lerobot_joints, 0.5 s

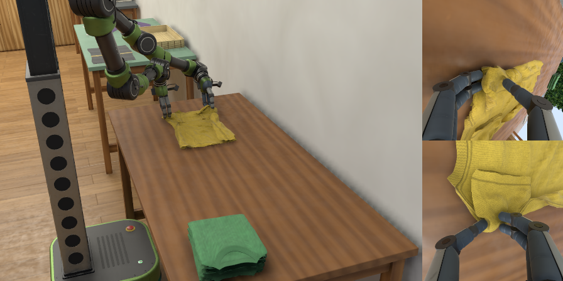R joints -54 16 77 11 -73 141, 382 171 24, 7 -31 -95, -1 -95 31, 18, tips 0 -17 143, 12 18 145, -12 18 145. L joints 15 35 28 74 -98 60, 600 160 32, 0 -64 -77, -1 -77 64, 34, tips 0 26 146, 12 -26 147, -12 -24 146. Torso joints 689. Base. Camera -51 -1871 876, 27 86 -43, 95 -31 -3
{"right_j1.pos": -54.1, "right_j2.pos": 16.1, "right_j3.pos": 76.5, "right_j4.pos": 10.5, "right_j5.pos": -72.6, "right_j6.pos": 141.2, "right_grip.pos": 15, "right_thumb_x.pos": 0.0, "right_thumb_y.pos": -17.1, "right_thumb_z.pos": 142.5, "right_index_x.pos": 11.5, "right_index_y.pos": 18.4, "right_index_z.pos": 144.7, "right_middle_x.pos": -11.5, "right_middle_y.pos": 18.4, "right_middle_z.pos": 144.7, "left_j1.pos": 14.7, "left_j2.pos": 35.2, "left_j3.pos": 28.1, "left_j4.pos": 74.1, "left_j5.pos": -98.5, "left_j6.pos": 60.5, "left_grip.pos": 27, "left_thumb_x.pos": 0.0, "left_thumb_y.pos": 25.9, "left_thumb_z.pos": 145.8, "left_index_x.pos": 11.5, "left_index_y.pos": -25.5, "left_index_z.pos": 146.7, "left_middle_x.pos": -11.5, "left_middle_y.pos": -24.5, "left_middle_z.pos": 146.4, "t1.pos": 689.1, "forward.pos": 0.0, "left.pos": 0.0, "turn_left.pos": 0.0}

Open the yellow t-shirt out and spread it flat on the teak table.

{"right_j1.pos": -53.8, "right_j2.pos": 15.5, "right_j3.pos": 81.4, "right_j4.pos": 12.4, "right_j5.pos": -74.2, "right_j6.pos": 141.4, "right_grip.pos": 25, "right_thumb_x.pos": 0.0, "right_thumb_y.pos": -25.7, "right_thumb_z.pos": 145.8, "right_index_x.pos": 11.5, "right_index_y.pos": 24.7, "right_index_z.pos": 146.6, "right_middle_x.pos": -11.5, "right_middle_y.pos": 24.7, "right_middle_z.pos": 146.6, "left_j1.pos": 14.9, "left_j2.pos": 28.8, "left_j3.pos": 47.2, "left_j4.pos": 70.4, "left_j5.pos": -100.2, "left_j6.pos": 71.9, "left_grip.pos": 27, "left_thumb_x.pos": 0.0, "left_thumb_y.pos": 26.7, "left_thumb_z.pos": 145.5, "left_index_x.pos": 11.5, "left_index_y.pos": -25.4, "left_index_z.pos": 146.8, "left_middle_x.pos": -11.5, "left_middle_y.pos": -25.7, "left_middle_z.pos": 146.7, "t1.pos": 689.2, "forward.pos": 0.0, "left.pos": 0.2, "turn_left.pos": 0.0}
